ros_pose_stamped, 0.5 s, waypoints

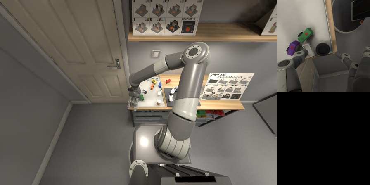R 458 182 100, -4 1 -100, -96 28 4, 88, tips 0 -63 176, 30 125 157, 0 49 178, -30 125 157. Base. Camera 10 156 896, 55 -1 -84, -1 -100 0
pose: {position: {x: 0.4578, y: 0.1821, z: 0.0997}, orientation: {x: 0.602, y: -0.798, z: -0.014, w: 0.012}}
gripper: {position: 0.0885}
thumb: {thumb_x: 0.0000, thumb_y: -0.0633, thumb_z: 0.1758}
index: {index_x: 0.0303, index_y: 0.1248, index_z: 0.1569}
middle: {middle_x: 0.0000, middle_y: 0.0485, middle_z: 0.1781}
ring: {ring_x: -0.0303, ring_y: 0.1248, ring_z: 0.1569}
base: {forward: 0.0000, left: 0.0000, turn_left: 0.000}

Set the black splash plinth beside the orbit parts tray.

pose: {position: {x: 0.4578, y: 0.1824, z: 0.0998}, orientation: {x: 0.602, y: -0.798, z: -0.014, w: 0.012}}
gripper: {position: 0.0751}
thumb: {thumb_x: 0.0000, thumb_y: -0.0535, thumb_z: 0.1759}
index: {index_x: 0.0303, index_y: 0.1238, index_z: 0.1580}
middle: {middle_x: 0.0000, middle_y: 0.0392, middle_z: 0.1777}
ring: {ring_x: -0.0303, ring_y: 0.1239, ring_z: 0.1580}
